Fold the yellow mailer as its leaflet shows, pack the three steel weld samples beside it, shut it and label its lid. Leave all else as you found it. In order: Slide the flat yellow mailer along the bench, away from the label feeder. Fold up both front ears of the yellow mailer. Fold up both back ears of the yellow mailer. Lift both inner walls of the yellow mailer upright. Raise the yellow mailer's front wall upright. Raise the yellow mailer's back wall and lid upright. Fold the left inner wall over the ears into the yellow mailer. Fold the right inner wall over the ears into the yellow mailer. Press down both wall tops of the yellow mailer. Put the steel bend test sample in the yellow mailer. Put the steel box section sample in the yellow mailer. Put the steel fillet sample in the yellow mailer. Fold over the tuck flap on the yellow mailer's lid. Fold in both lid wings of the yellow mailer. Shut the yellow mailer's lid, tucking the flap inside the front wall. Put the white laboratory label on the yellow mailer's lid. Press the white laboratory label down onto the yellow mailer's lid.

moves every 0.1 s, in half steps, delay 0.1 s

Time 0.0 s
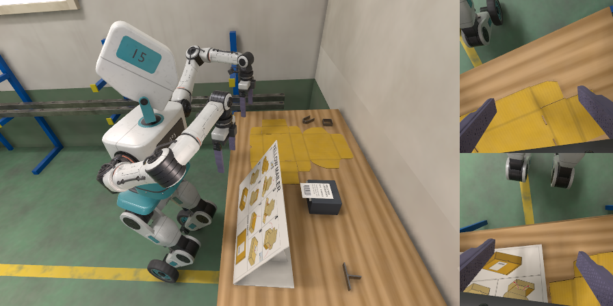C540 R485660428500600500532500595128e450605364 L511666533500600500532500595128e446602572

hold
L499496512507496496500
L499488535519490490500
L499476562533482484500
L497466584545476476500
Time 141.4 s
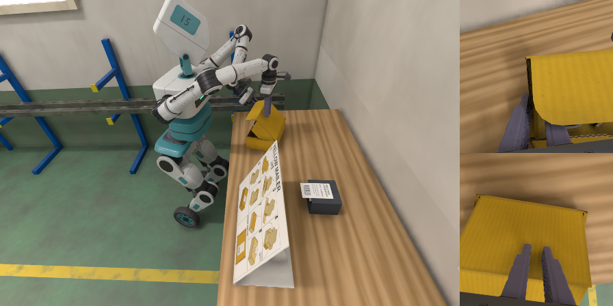C540 R536663513500600500464500407018e472596474 L541681545573563473468498405017e511592618

L500498502503500505500
R502502499 L489492510508504510500
R504506499 L473486516510506517500
R504506499 L455488524512504526500
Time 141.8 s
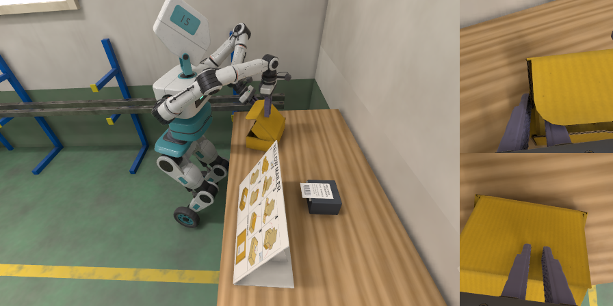C540 R536663513500600500464500407018e472596474 L539680546569568475466499406017e509591621

R502508499 L442490527515502533500e464474536
R505514495 L424478524514500534500e461472533
R509520496 L408458514512500534500e461474525
R511522497 L406428487512500528500e461466500
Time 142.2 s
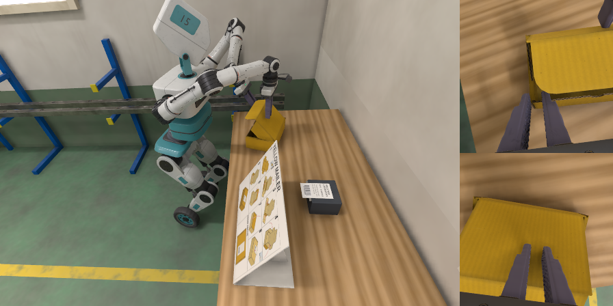C540 R537665512500600500464500407018e473597474 L525675551551584481465500406017e502585629

R512522495 L421406453509500521500e468460465
R510520494 L473434417504500509500e491470428
R509518496 L529484402500500500500e513488406
R507516498 L542532432499500498500
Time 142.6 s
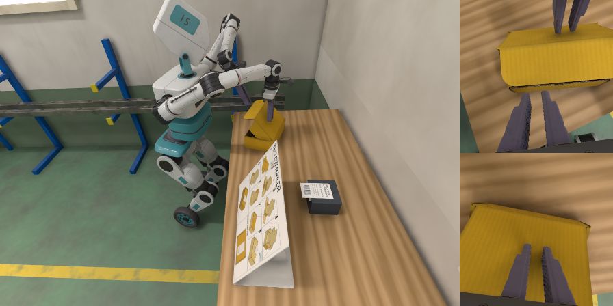C540 R540669511500600500464500407018e475600474 L514660538542589484465500406017e496578623

R504508499 L525556473
R500504502 L514554493
R500504502 L514542495
R498504500 L516534496
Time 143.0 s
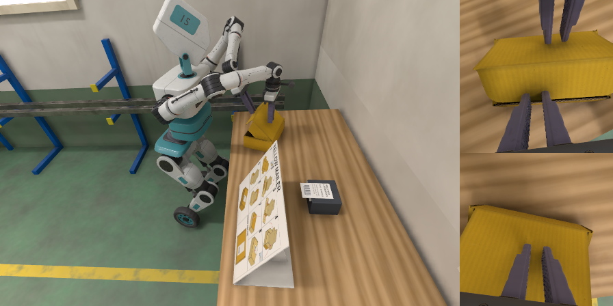C540 R540671511499600500464500407018e476601474 L520670532543589484465500406017e500580612

R498504501 L518532494
R498504501 L518528494
R498506501 L518520494
R495508503 L514516495
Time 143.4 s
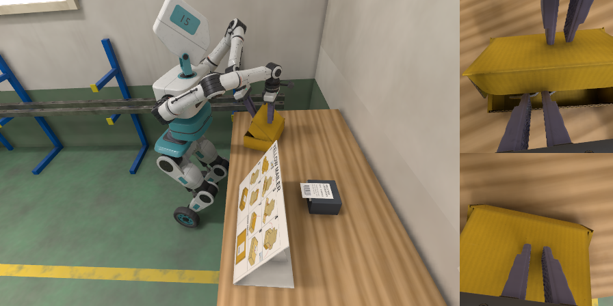C540 R540672511500600500464500407018e475601474 L523676531542589484465500407017e503582609

R495510503 L509514496
L507508498
hold
hold
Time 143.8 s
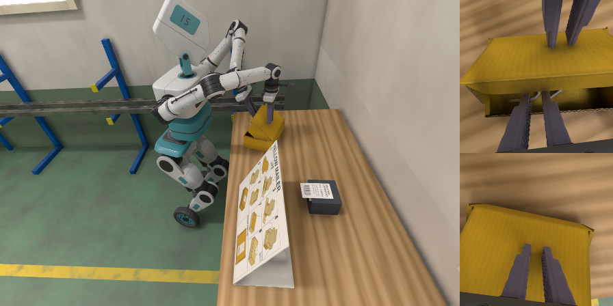C540 R539672511500600500464500407018e475601473 L525678530542589484465500406017e504584608

hold
R498506501500506500500 L495492503500508498500
R498506501500512500500 L488488505500514498500
R495510503500510502500 L493494504
R493512504 L498508501
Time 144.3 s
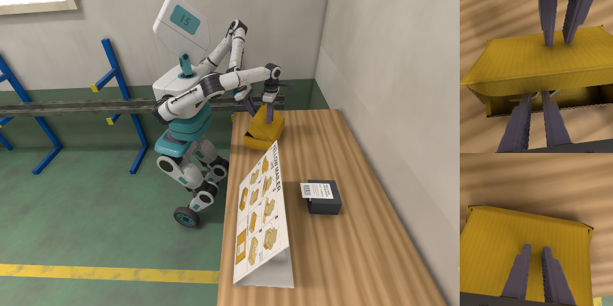C540 R539672511500600500460500408018e475600473 L523677531542589482460500409017e504584610

R493516504 L500514500
R493516504 L498514500
R493518504 L498514501e499498496
R495520503 L495514503e497498495
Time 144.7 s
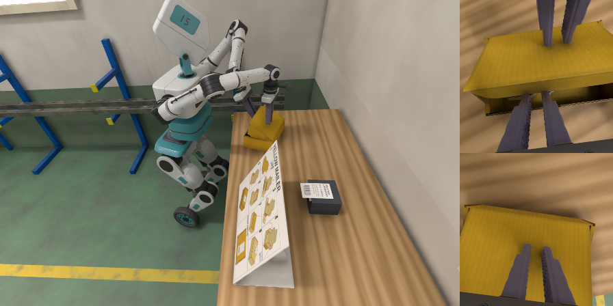C540 R538674512500600500458500409018e475600473 L523679531542589481459500409017e505584610

R497520503 L493514504e499498496
R498522501 L493514504e501500496
R498522501 L493510504e500500498
R498522500 L488504505e496496501
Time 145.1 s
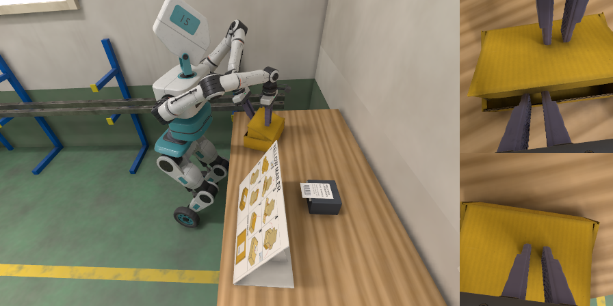C540 R537677513499600500459500409018e475601472 L521682532542589481459500409017e504584608

R498522500 L477492509e488488507
R498522500 L471478517500502500516e484484521
R498524500 L493474535498502501500e490494557
R498528500 L526472552494502500500e496508592
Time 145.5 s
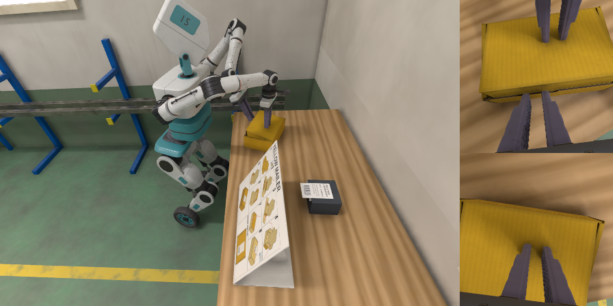C540 R536681513499600500459500409018e475602471 L516680535542589481458500409017e502582610

R498528500 L544472565494504500500e494522614
R498524500 L548468570494504499500e494538624
L548466572492504498500e496566631
L548468572492504498500
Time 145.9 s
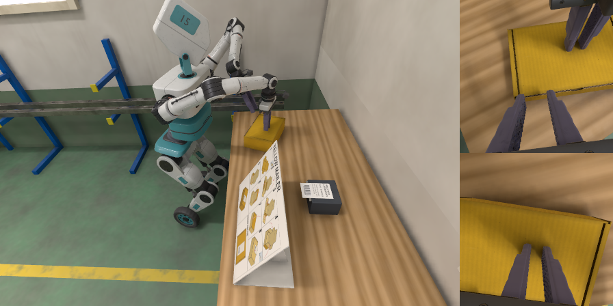C540 R536685513500600500459500409018e476603471 L524674548542588475456496410033e501587634

L539478557496504499500
L526484535498502500500e492540549
L513492516e499522522
L505498505e501506504
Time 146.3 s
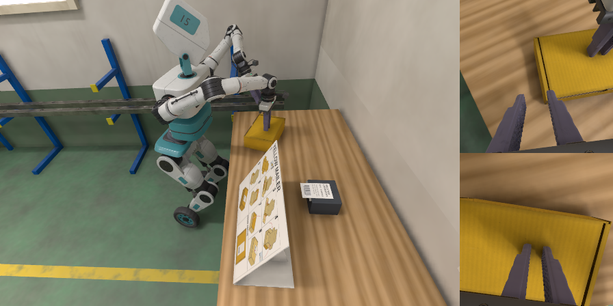C540 R536685513500600500459500409018e476603471 L532668560541586470453492412033e498600654

hold
hold
hold
hold
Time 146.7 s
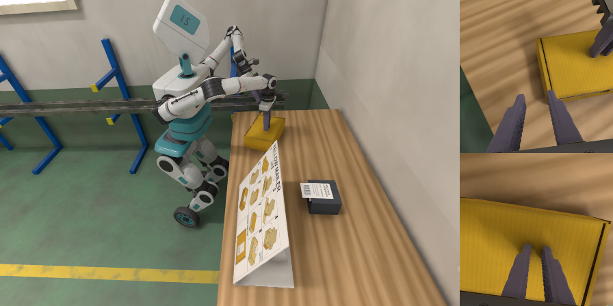C540 R536685513500600500459500409018e476603471 L532668561542586470453492412033e498601655

L502500499
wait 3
R499494498 L490510489491498512500
R500478494500500502512 L481518479480496524500
R502456474 L476518471472494530500
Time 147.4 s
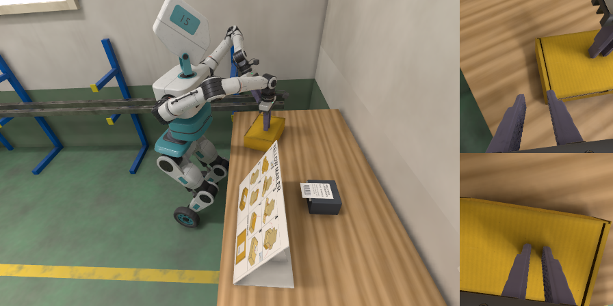C540 R535685513500600500459500409018e476603471 L532669559539586468454488412033e499602655

R502446451502502500500 L476510465467494533500
R501456432 L479500453462492536500
R500474426 L487490443455488540500
R500486442 L506476435449482541500e505538514
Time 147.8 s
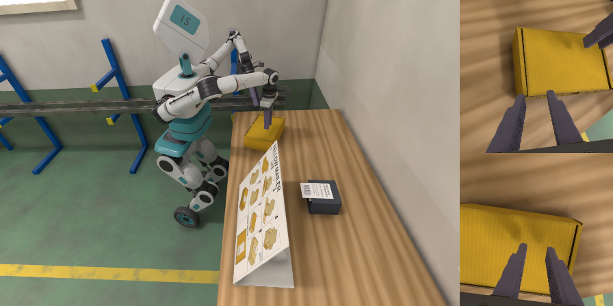C540 R536675504500600500458500409030e472600466 L527671551520584449465457417033e500611660

R501494465 L526462428444476542500
R501498486 L556450425443468539500
R501500494 L586448427442460535500
L614454434446454528500
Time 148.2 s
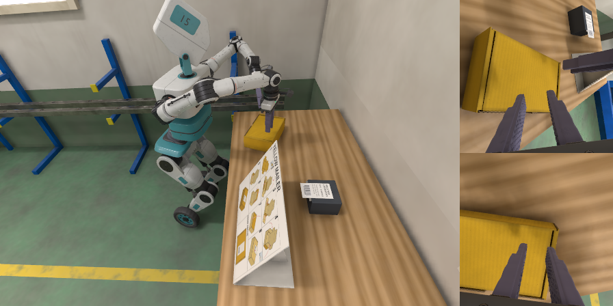C540 R536673495499600501458500409030e470600461 L532663536509561421498421439033e503618661

L630462442453450523500e531470450
L615478455465456516500
L592490470477466509500
L587492483482468506500e504406408
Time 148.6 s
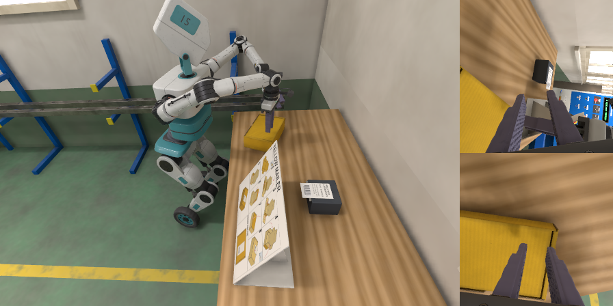C540 R536673495499600500458500409030e470600461 L557656524529535411529408473033e509612650

R500500502 L593496484484464504500e510436410
L601504484487460501500e519466410
L603512485489458501500e523484409
L595514485492456500500e523494409
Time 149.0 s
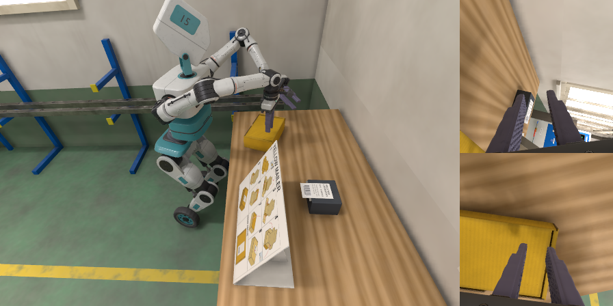C540 R536673495499600500458500409030e470600461 L577655520550525417536407494033e512600632

L586516487492458498500e520500410
L571516489494464499500e514504419
L558514492496468499500e511510433
L545512495498472500500e511514447
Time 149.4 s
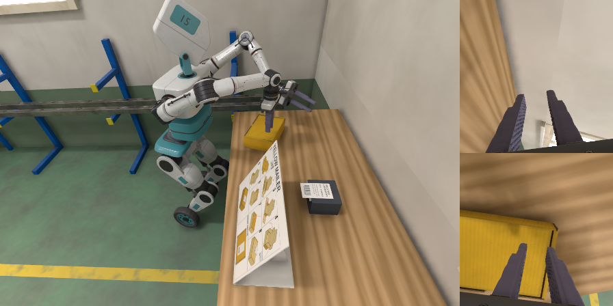C540 R536673495499600500458500409030e470600461 L596658517572520434536407511033e517600615

L534510494498478500500e510516459
L517506496500486498500e506512477
Le500504490
L498498500500500500500
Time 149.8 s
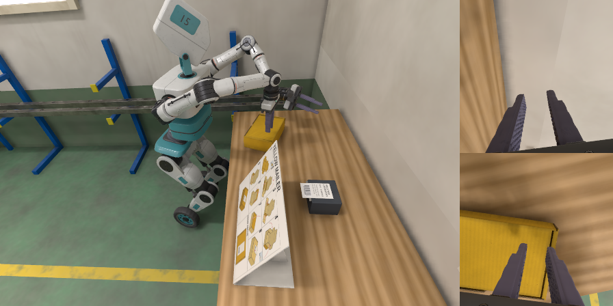C540 R536673495499600500458500409030e470600461 L604660516582519447533407518033e519604606

L500498500
hold
B500500499
B500500492
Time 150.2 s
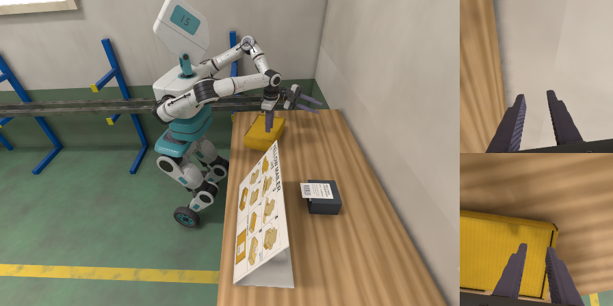C540 R536673495499600500458500409030e470600461 L604660516582519447533407518033e519604606

B500500480
R499500498 L499500496 B500500466
B500500453
R499500498 L499500496 B500500443
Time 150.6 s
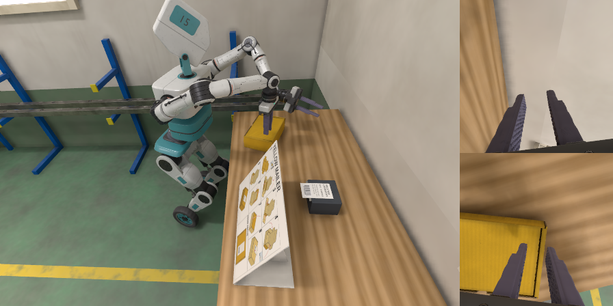C540 R532673488499600500453500412030e464600458 L601660506579519442534407516033e522604601

L499500498 B500500435
B500500429
R499500498 L498500500 B500500426
B500500427
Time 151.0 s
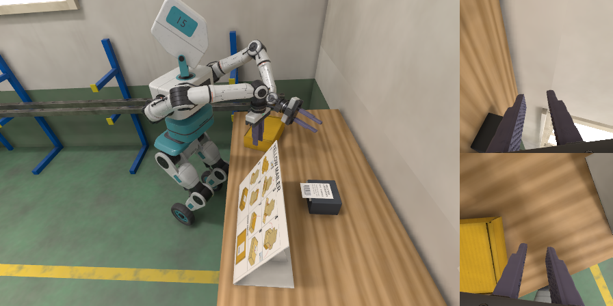C540 R517673468499600501437500423030e445600451 L588660471567519428536407509033e529604579

R500500500 B500500431
B500500437
B500500446
B500500457
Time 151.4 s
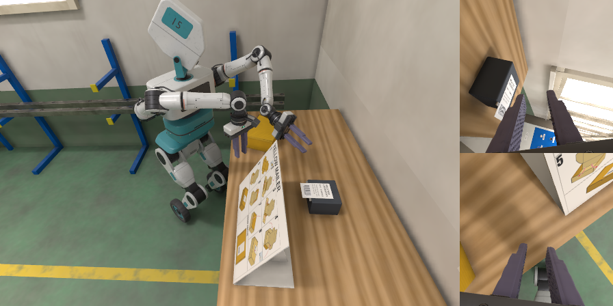C540 R497673449500600501422500438030e422600448 L567660437550519416537407501033e531604556

R501500502 L501500502 B500500470
L503500503 B500500484
R503500503 L505500503
L503500503
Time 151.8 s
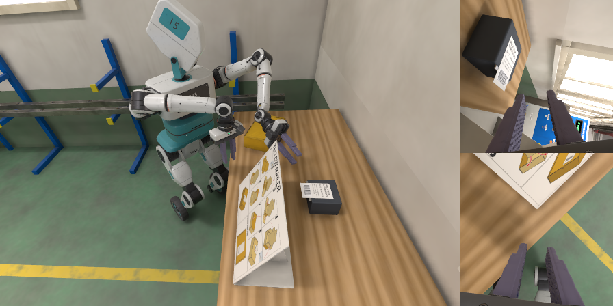C540 R486673442500600501416500445030e412600448 L555660424542519411537407497033e531604545

hold
hold
hold
L497520495e511522497
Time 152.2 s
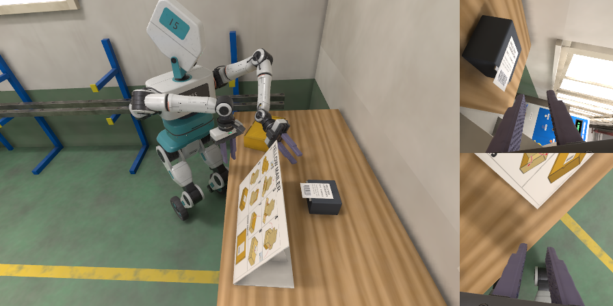C540 R487673442500600501416500445030e412600449 L555660424542519411537407497033e531604546

L494540490500502500500e520546493
L491556485e527564492
L492560483500502500500e527576490
L493562478e523584489
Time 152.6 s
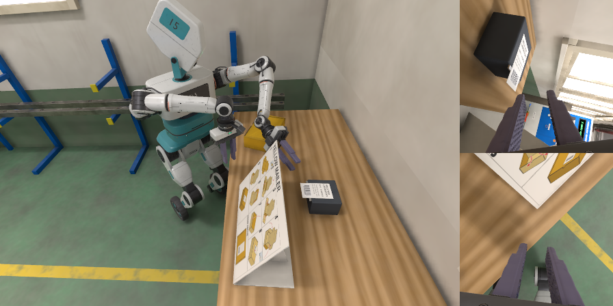C540 R487673442500600501416500445030e412600449 L554669422541520411537407497033e535612544

L499558471500502500500e514582485
L510540459e504572483
L519524447
L525516440
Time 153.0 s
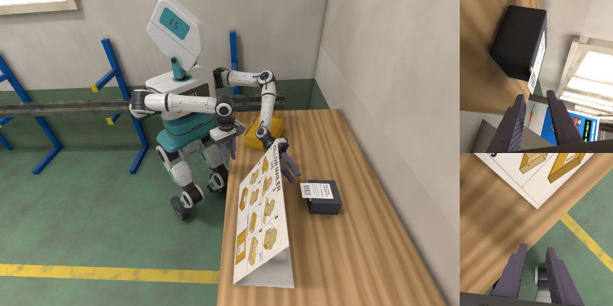C540 R487673442500600501416500445030e412600449 L555680414540520411537407496033e538629541

L523512442
L517508459
L510504478
hold
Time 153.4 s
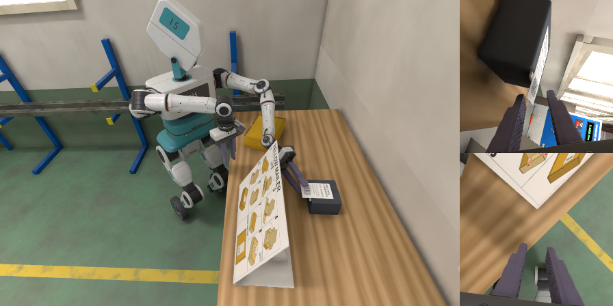C540 R487673442500600501416500445030e412600448 L559682404540520410537407496033e533637533

hold
hold
L500500500498500500466
hold
L500500500500500500500
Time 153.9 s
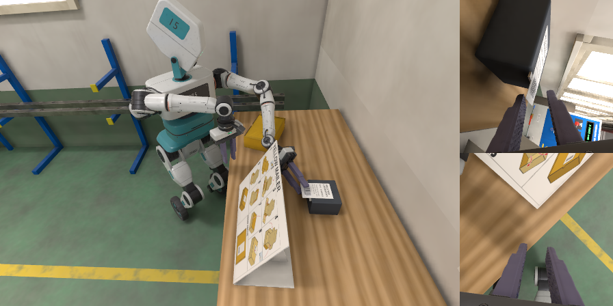C540 R486673442500600501416500445030e412600448 L560682403540519410537407497033e532638532

hold
hold
hold
L498506500
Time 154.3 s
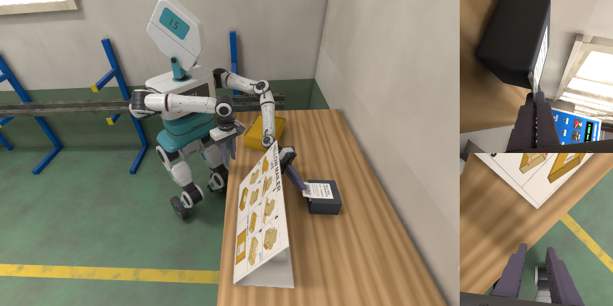C540 R486673442500600501416500445030e412600448 L560681403540519410537407497000e532638532

L498496500
L498482500
L494458499
L490440500e497450503
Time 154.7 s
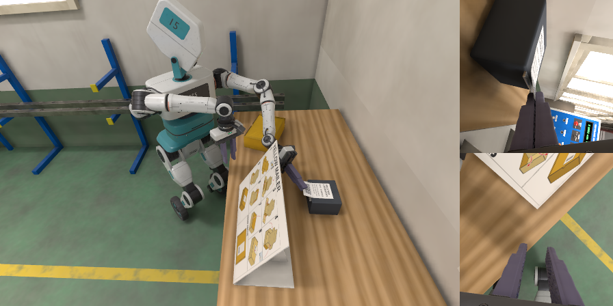C540 R487673442499600501416500445030e412600448 L560680403540519410537407497000e532636532

L491432502e498446508
L489436501e500458508
L492446500e501470511
L494462500
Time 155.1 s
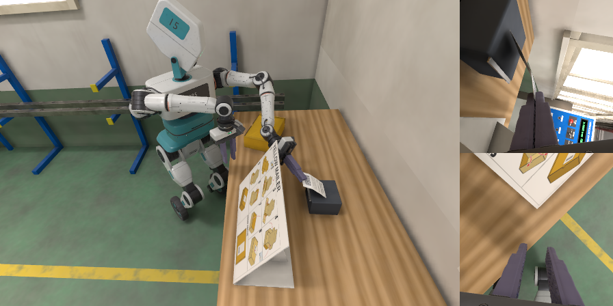C540 R486673442500600501416500445030e412600449 L558666403540519410537407497000e532626534

L496482501
hold
hold
hold
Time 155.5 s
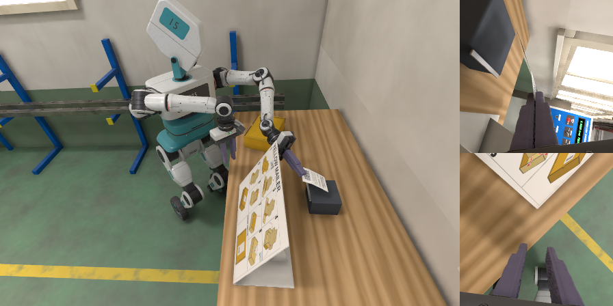C540 R486673442500600501416500445030e412600449 L557661403540519410537407497000e532623535

hold
hold
L501500502
hold
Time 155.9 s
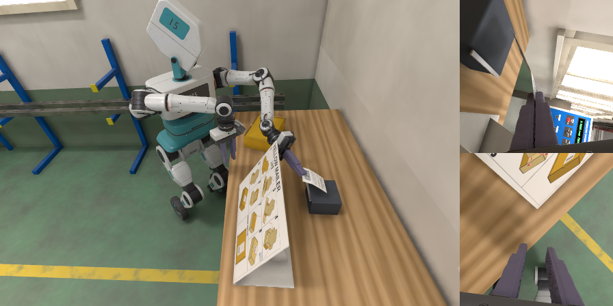C540 R487673442500600501416500445030e412600449 L557661403540519410537407497000e532623535

hold
hold
B500500501
B500500508
B500500520
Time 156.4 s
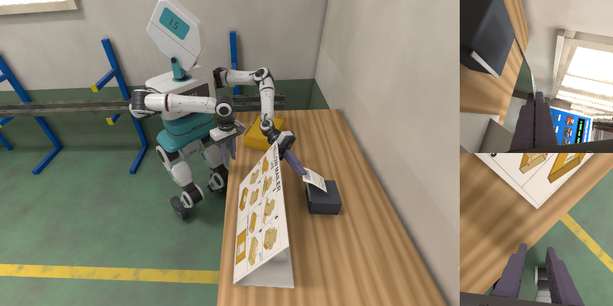C540 R487673442500600501416500445030e412600448 L557661404540519410537407497000e532623535

R501500502 L502500500 B500500534
R503500503 L503500503 B500500547
L503500503 B500500558
B500500566
